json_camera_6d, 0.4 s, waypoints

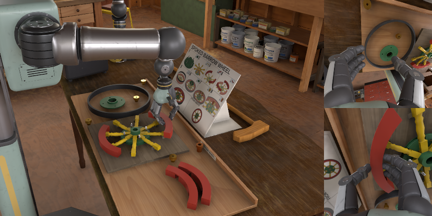R 14 42 1430, 3 87 49, -92 21 -32, 22, tips 0 -24 144, 23 19 146, 0 16 146, -23 20 146. L -203 -258 1728, 3 96 27, 43 23 -87, 64, tips 0 42 145, 23 -39 147, 0 -39 147, -23 -39 147. Base. Camera 1587, 0 -87 -49
{"right": {"position": [0.014, 0.042, 1.430], "rotation": [0.386, 0.439, -0.811, -0.922, 0.212, -0.324], "gripper": 0.022, "thumb": [0.000, -0.024, 0.144], "index": [0.023, 0.019, 0.146], "middle": [0.000, 0.016, 0.146], "ring": [-0.023, 0.020, 0.146]}, "left": {"position": [-0.203, -0.258, 1.728], "rotation": [0.900, -0.143, 0.412, 0.435, 0.231, -0.871], "gripper": 0.064, "thumb": [0.000, 0.042, 0.145], "index": [0.023, -0.039, 0.147], "middle": [0.000, -0.039, 0.147], "ring": [-0.023, -0.039, 0.147]}, "base": [0.000, 0.000, 0.000]}

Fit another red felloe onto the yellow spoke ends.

{"right": {"position": [0.014, 0.043, 1.432], "rotation": [0.386, 0.438, -0.812, -0.922, 0.207, -0.327], "gripper": 0.007, "thumb": [0.000, 0.001, 0.134], "index": [0.023, 0.005, 0.142], "middle": [0.000, 0.002, 0.141], "ring": [-0.023, 0.007, 0.142]}, "left": {"position": [-0.203, -0.258, 1.728], "rotation": [0.900, -0.143, 0.412, 0.435, 0.231, -0.870], "gripper": 0.064, "thumb": [0.000, 0.042, 0.145], "index": [0.023, -0.039, 0.147], "middle": [0.000, -0.039, 0.147], "ring": [-0.023, -0.039, 0.147]}, "base": [0.000, 0.000, 0.000]}
